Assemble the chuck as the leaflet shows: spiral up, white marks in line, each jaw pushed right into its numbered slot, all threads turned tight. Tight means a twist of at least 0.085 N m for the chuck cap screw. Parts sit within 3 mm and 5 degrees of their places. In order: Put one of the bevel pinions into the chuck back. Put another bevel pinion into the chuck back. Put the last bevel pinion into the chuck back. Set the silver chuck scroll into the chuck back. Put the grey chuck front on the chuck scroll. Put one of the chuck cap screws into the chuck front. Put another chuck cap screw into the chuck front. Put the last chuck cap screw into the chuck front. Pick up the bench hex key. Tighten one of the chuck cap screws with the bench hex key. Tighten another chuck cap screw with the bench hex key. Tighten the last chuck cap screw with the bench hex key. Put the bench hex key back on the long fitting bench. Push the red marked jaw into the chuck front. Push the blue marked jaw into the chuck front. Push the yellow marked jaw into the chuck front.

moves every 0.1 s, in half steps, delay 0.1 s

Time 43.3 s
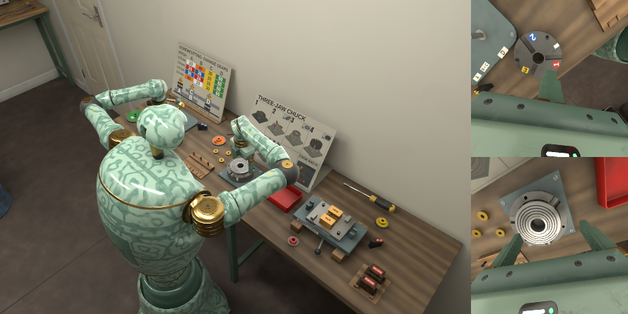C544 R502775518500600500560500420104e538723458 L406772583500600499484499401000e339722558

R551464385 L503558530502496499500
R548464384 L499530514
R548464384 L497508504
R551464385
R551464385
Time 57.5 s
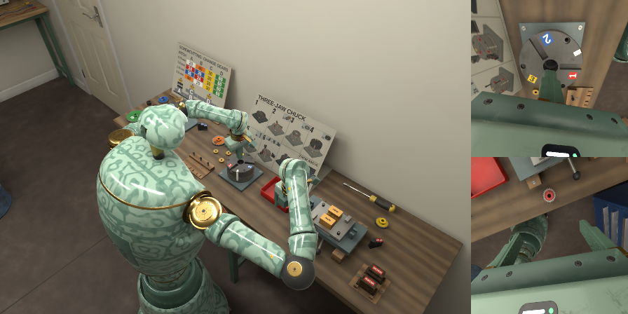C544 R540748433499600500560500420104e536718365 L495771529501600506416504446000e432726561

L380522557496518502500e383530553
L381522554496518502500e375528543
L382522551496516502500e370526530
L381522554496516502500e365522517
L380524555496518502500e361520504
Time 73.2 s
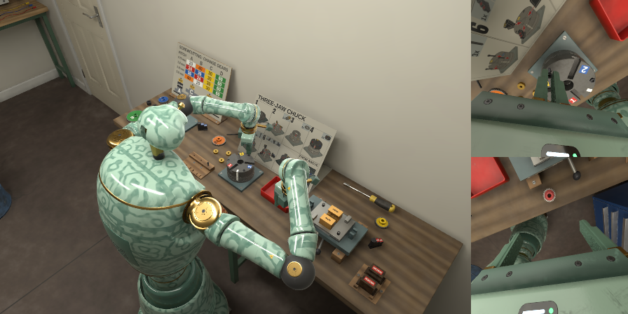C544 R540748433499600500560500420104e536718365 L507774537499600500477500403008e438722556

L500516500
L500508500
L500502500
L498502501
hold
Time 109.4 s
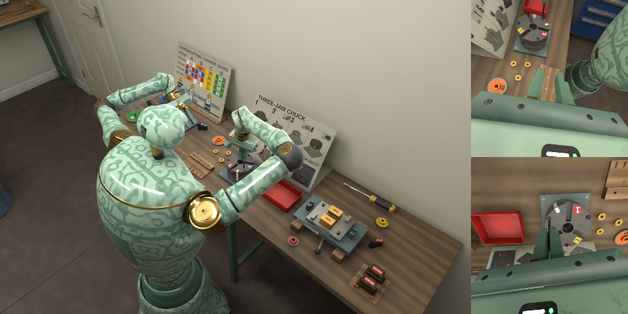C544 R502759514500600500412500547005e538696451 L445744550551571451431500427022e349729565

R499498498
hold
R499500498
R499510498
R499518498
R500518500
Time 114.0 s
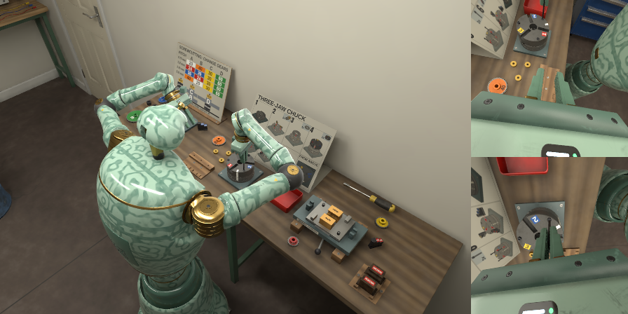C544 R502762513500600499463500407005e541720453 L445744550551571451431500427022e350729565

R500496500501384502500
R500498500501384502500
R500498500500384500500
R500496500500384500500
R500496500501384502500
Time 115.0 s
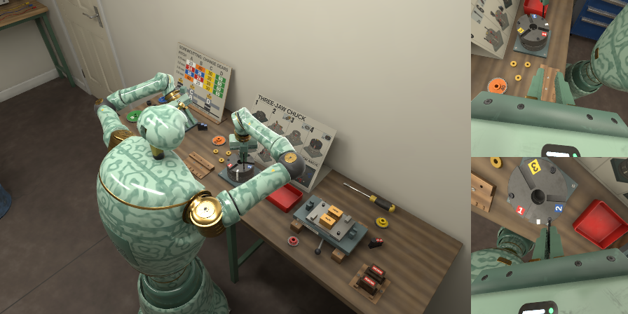C544 R502761513500600500597500526005e540706452 L445744550551571451431500427022e350729565

R500496500500384500500
R499496498500384500500
R499496498501384502500
R499498498501384502500
R500498500500384500500
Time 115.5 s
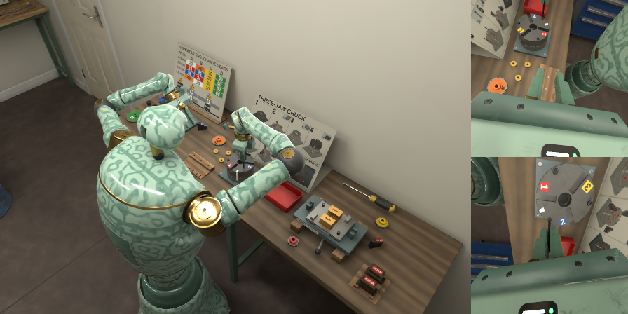C544 R502760514500600500520500598005e539701451 L445744550552571451431500427022e350729565

R499498498500384500500
R499496498501384502500
R501496497501384502500
R502496499500392500500
R500498500500432500500
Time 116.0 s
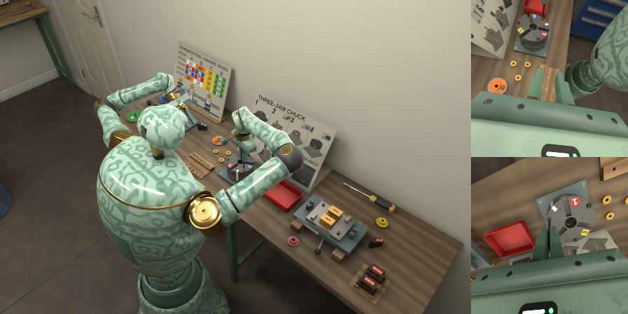C544 R502760513499600500429500570005e538698451 L445744550551571451431500427022e350729565

hold
hold
hold
R499510498
R499518498
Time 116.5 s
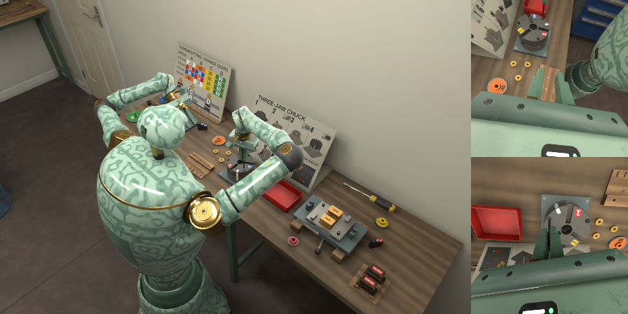C544 R502759514500600499411500546005e538697451 L445744550551571451431500427022e350729565

R499518498
R500512500
R500510500
R499510498
hold
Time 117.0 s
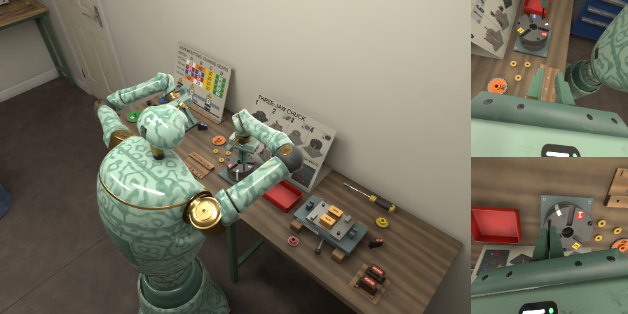C544 R502764514500600499411500546005e538699451 L445743550551571451431500427022e350729565

R499504498500506500500
R499504498500548500500
R499502498500594500500
R499502498498612501500
R500502500498616501500e505524504
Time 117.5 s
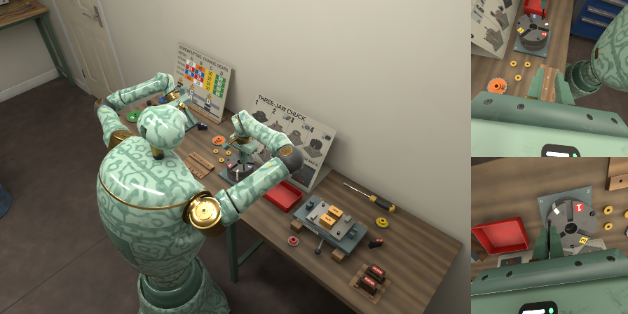C544 R502764514500600500441500581005e539701451 L445744550551571451431500427022e350729565

R499502498500618500500
R499502498500618500500
R499502498500618500500
R500502500498618501500
R500502500498618501500
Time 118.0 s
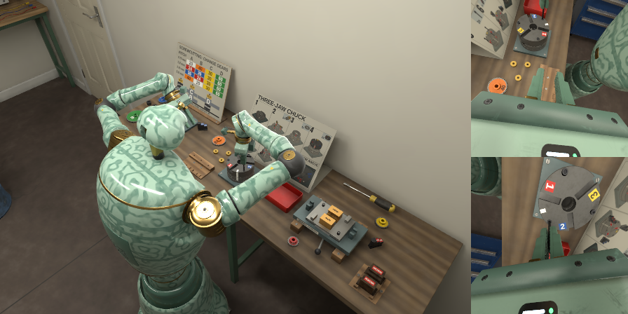C544 R502764514500600500546500589005e540706452 L445744550551571451431500427022e349729565

R499502498500616500500
R499504498499618498500
R499504498498618501500e504530503
R499504498498618501500
R499502498498618501500
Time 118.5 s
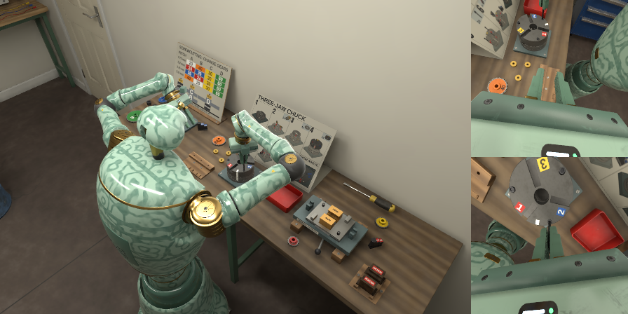C544 R502764514500600500600500499005e541711452 L445743550552571451431500427022e349728565

R499502498500618500500
R499502498500616500500
R499502498498616501500
R499502498498618501500e500536504
R499502498500618500500
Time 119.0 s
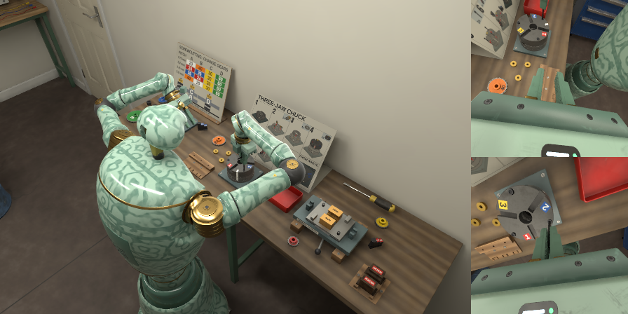C544 R502764513501600500553499415005e541716453 L445744550551571451431500427022e349728565

R499502498501618502500
R499502498501616502500
R499502498501616502500
R499502498501618502500
R499502498501610502500
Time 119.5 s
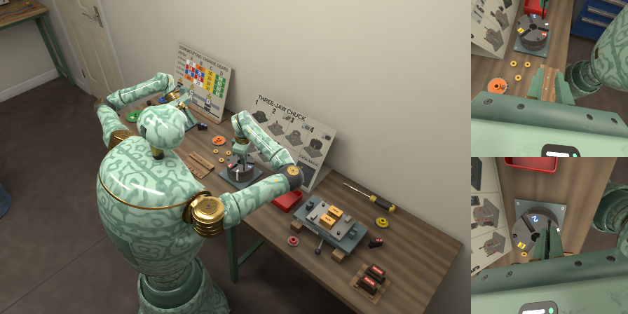C544 R502764513500600500448500414005e541725453 L445743550552571451431500427022e349729565

R499502498498568501500
R499502498498524501500
hold
hold
R499494498
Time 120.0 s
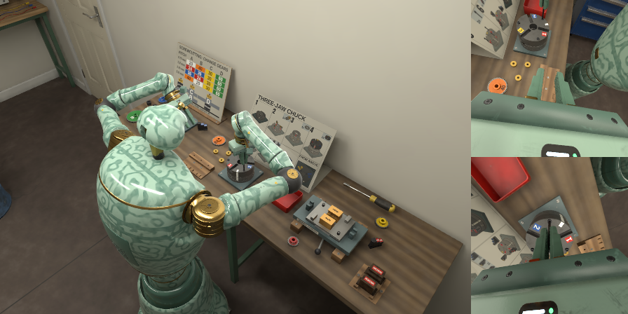C544 R502765513500600500412500452005e540728454 L445743550551571451431500427022e350729565

R499488498500492500500
R499486498500450500500
R500490500500406500500
R500494500501388502500e504474495
R500496500501386502500
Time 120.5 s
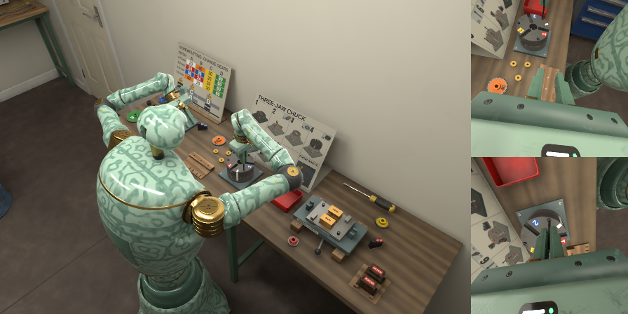C544 R502762513500600499435500424005e541724454 L445743550551571451431500427022e350729565

R500496500500384500500
R500496500500384500500
R500496500500384500500
R500496500500384500500
R500498500501384502500
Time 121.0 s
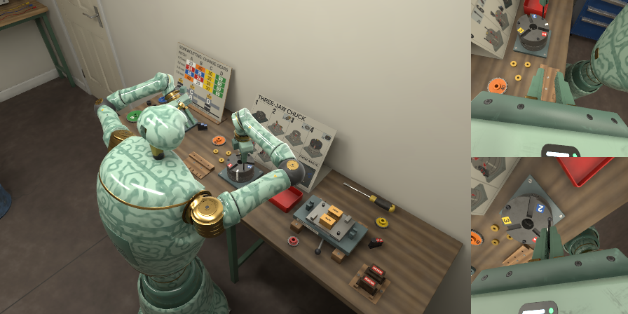C544 R502762513500600499549499413005e541714453 L445743550551571451431500427022e350729565

R499498498501384502500e500482496
R499496498501384502500
R498496501503384501500
R500498500502384499500
R499498498500384500500
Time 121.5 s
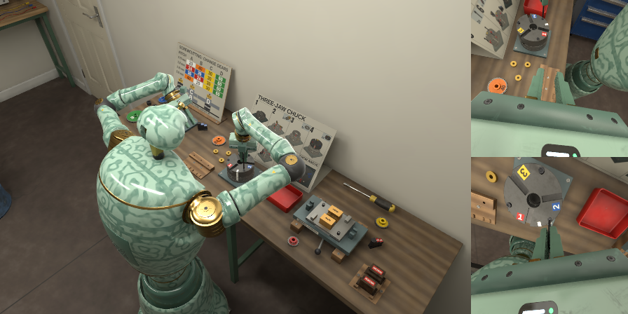C544 R502761514500600500600500493005e541709452 L445744550551571451431500427022e349729565

R499496498500384500500
R499496498501384502500
R499496498501384502500
R500496500501384502500
R499498498500384500500
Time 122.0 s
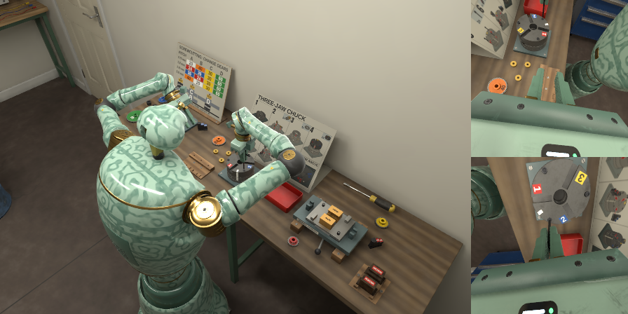C544 R502760514500600500551500586005e540703451 L445744550551571451431500427022e350729565

R499498498500384500500
R499496498500384500500
R500496500501384502500
R499498498501384502500e499494498
R499498498501392502500
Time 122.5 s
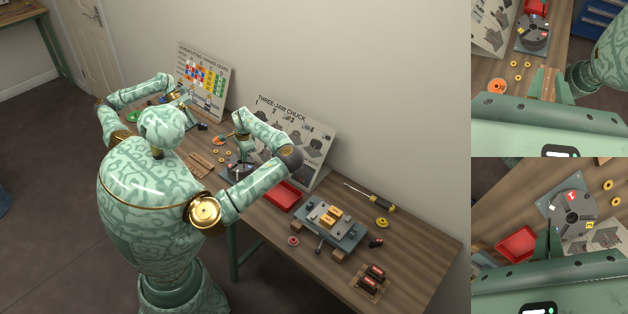C544 R502760514500600499446500584005e538698451 L445744550551571451431500427022e350729565

R502498499500432500500
hold
R499498498
R499498498500500500500
hold
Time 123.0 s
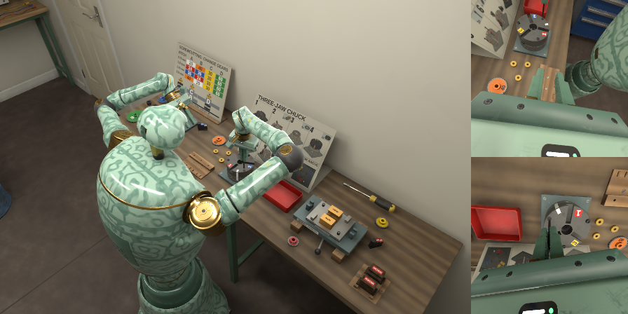C544 R502760513500600499411500546005e538697451 L445743550551571451431500427022e350729565

hold
R500510500
R500520500
R499518498
R497512499
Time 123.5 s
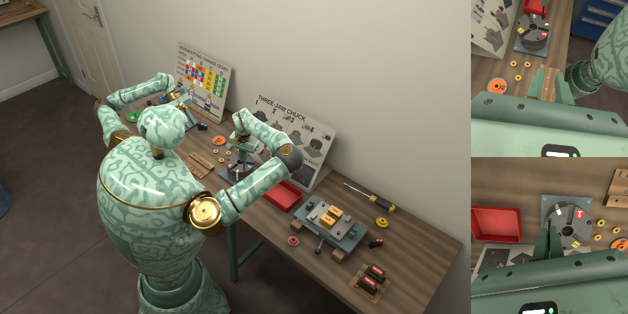C544 R502763514500600499411500546005e538699451 L445744551551571451431500427022e350729565

R499510498
R499510498
hold
R500504500500508500500
R500504500500548500500
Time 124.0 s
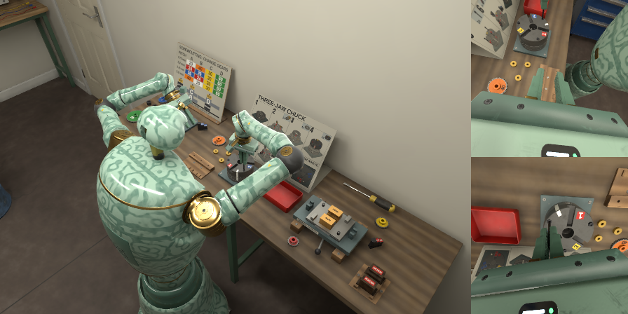C544 R502764513500600499412500547005e539700451 L445743550552571451431500427022e350729565

R500502500500592500500
R500502500500612500500
R500502500499616498500
R500502500499616498500
R500502500500618500500e505524502
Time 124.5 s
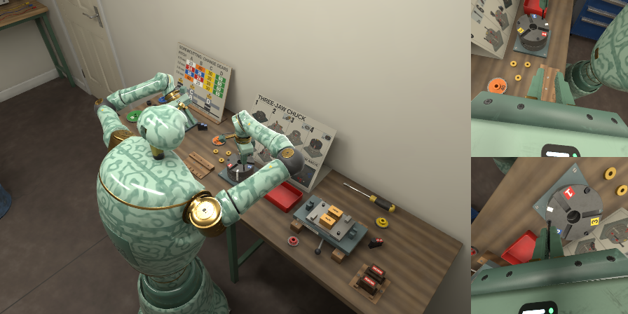C544 R502764514500600499492501600005e539703452 L445744550552571451431500427022e350729565

R500502500500618500500
R500502500500616500500
R499502498500618500500
R499502498500618500500
R499504498500616500500
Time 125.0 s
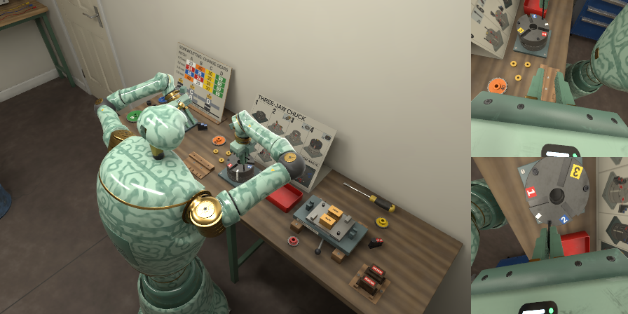C544 R502764514500600500579500561005e540707452 L445744550551571451431500427022e350729565

R500504500498616501500
R500504500498618501500e504532503
R499504498498618501500
R499504498500616500500
R499502498500616500500
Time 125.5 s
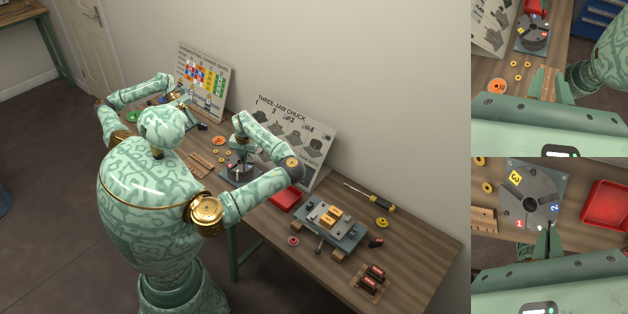C544 R502764514500600500591500458005e541714452 L445744550551571451431500427022e350729565

R499502498498618501500
R499502498498618501500
R499502498500618500500e499536503
R499502498500610500500
R499502498501576502500
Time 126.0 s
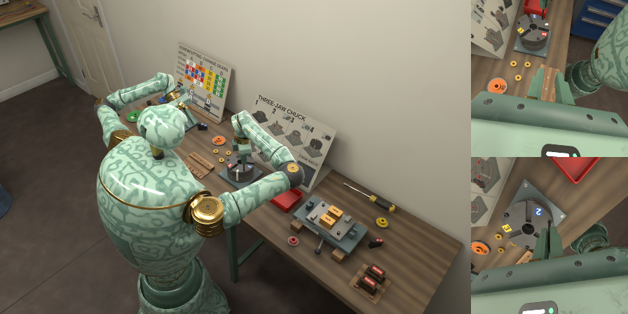C544 R502765513501600500495500400005e541722453 L445743550552571451431500427022e349729565

R499502498501540502500
R499502498499524503500
R499502498498518501500
R499502498500514500500
R499502498500510500500
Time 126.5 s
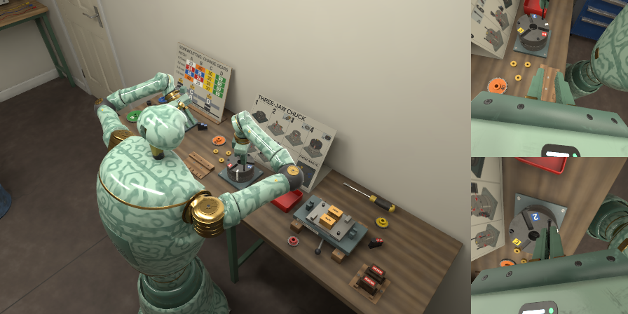C544 R502765513501600500470500404005e541724453 L445744550552571451431500427022e349729565

R499502498499508503500
R499502498499508503500
R499502498498508501500
R499502498500506500500
R499502498500506500500
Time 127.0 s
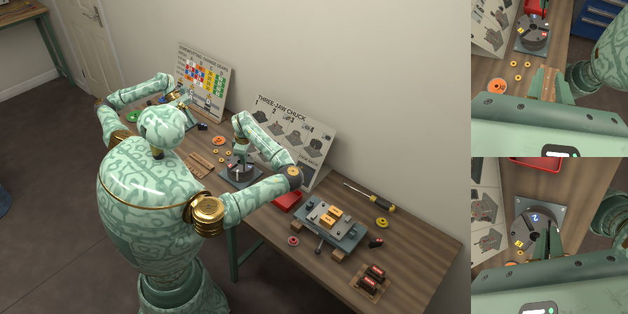C544 R502765513500600500465500406005e541724453 L445744550551571451431500427022e349729565

R499502498498508501500
R499502498498508501500
R499502498500508500500
R499502498501508502500
R499502498499508503500
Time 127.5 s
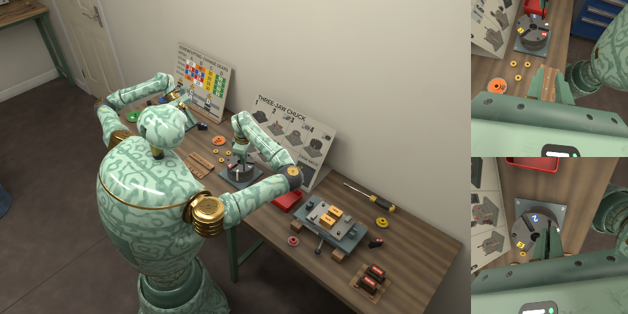C544 R502765513501600500460500408005e541725454 L445744550551571451431500427022e349729565

R499502498498506501500
R499502498498508501500
R499502498500508500500
R499500498500498500500
hold
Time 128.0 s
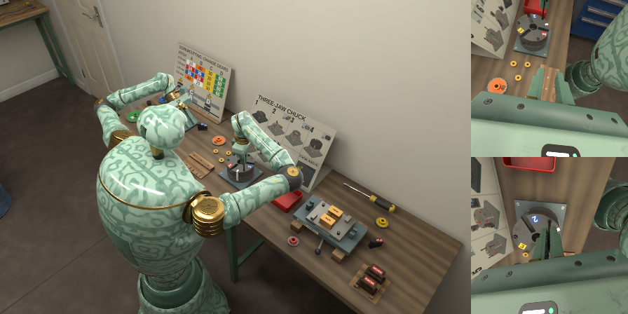C544 R502765513501600500456500410005e541725454 L445744550551571451431500427022e349729565

hold
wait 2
R500498500500498500500
R500494500500494500500
R500480500
R500470500500492500500
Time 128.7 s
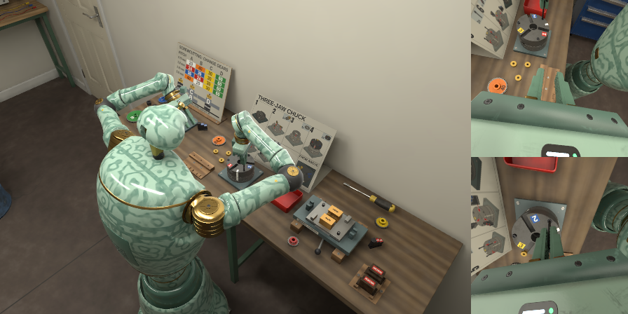C544 R502764513500600500459500409005e541724454 L445744550551571451431500427022e349729565

R501478506500458500500
R503490514500420500500
R505498518500400500500
R506498519500394500500
R506498519502390499500
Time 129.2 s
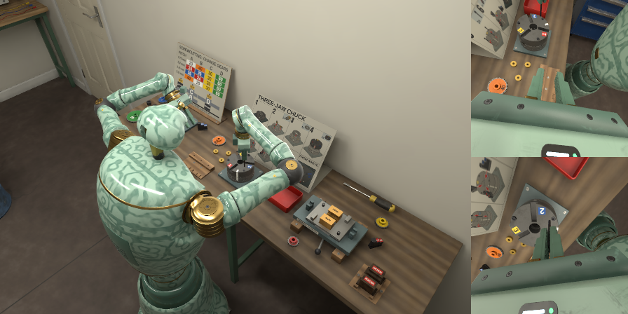C544 R503760516500600499510499401005e540717455 L445744550551571451431500427022e349729565

R504498520503390501500
R504496520501390502500
R506496519500390500500
R506498519502390499500e490484510
R504498520502390499500e490488510
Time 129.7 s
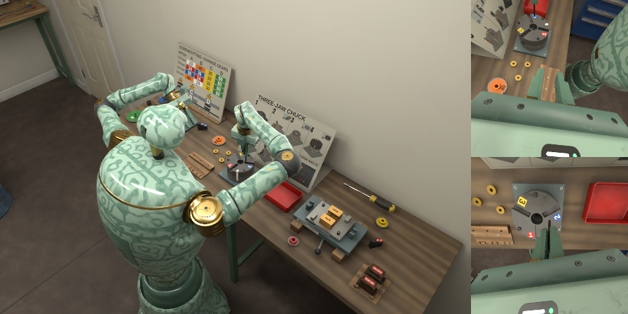C544 R505759522500600500595500468005e537709457 L445744550551571451431500427022e349728565

R506498519500390500500
R506498519500390500500
R504498520500390500500
R505498518501392502500
R505496518501390502500
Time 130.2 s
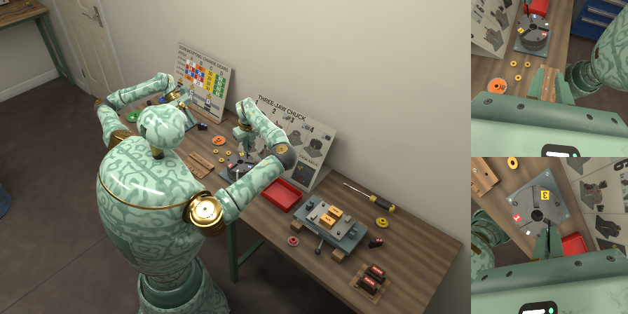C544 R506759528500600499575500566005e533704461 L445744550551571451431500427022e349728565

R506498519502390499500
R506496519502390499500
R504496520500390500500
R506498519500390500500
R506498519502394499500
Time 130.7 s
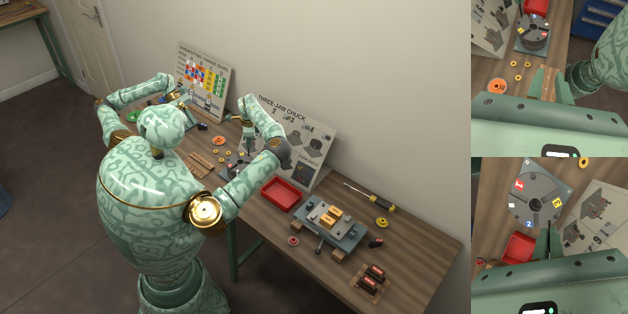C544 R508759533500600499491500600005e530701464 L445744550551571451431500427022e349728565

R504498516502410499500
R502498512500434500500
R503498505500464500500
R500498500500488500500
hold
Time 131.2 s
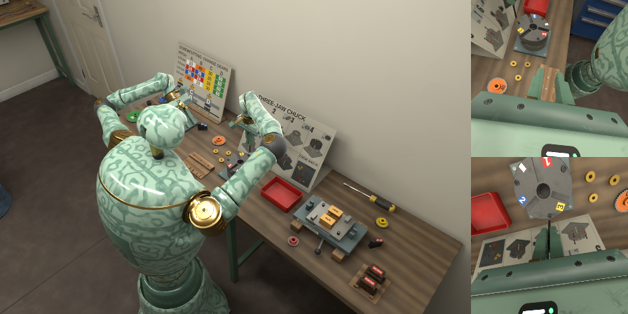C544 R509758537500600500427500569005e527700466 L445744551551571451431500427022e349728565

hold
R495512498
R493524495
R495522496
R499514498
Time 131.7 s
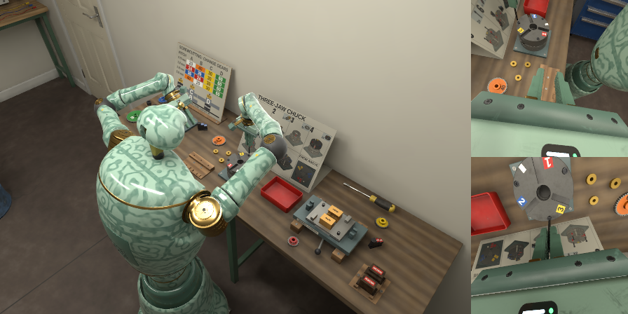C544 R508762537500600500427500569005e527702467 L445744551551571451431500427022e349728565

R499510498
R499512498
R499514498
R500514500499508503500
R500512500499548503500e505518502
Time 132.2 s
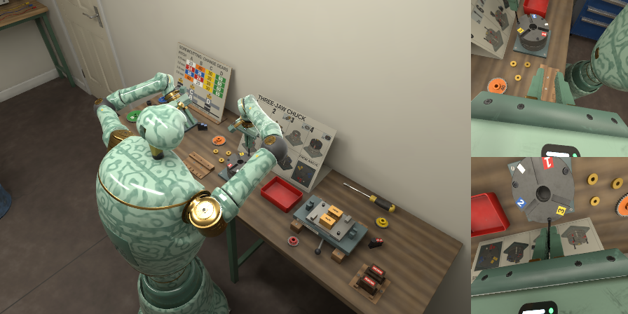C544 R508762537501600500428500569005e527702467 L444743550552571452431500427022e349728565

R500512500498592501500e506520499
R499512498498612501500e506518499
R499512498500616500500e505518502
R499512498500618500500e506518499
R502512499498618501500e504518500
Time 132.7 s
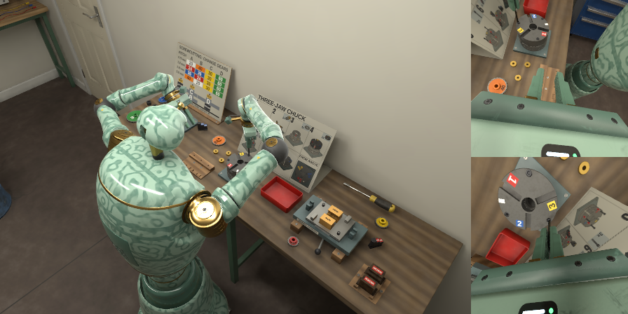C544 R508762537501600500509500600005e528705467 L444743550552571452431500427022e349729565

R502512499498618501500e504520500
R503508501500618500500
R503504501502618499500
R503504501502618499500
R501506502500618500500
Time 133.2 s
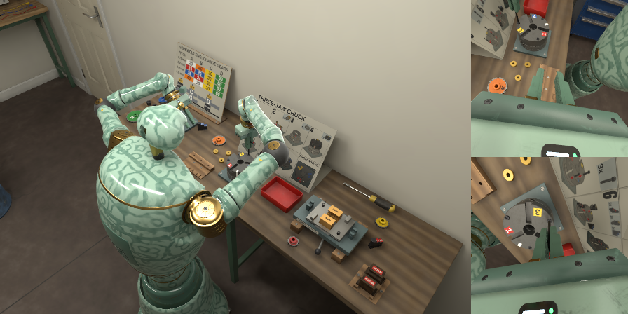C544 R508763536500600500589500546005e529708467 L445743550552571452431500427022e349729565

R501506502500616500500
R501506502499616498500
R503504501502618499500e504524503
R503504501502618499500
R503504501502618499500
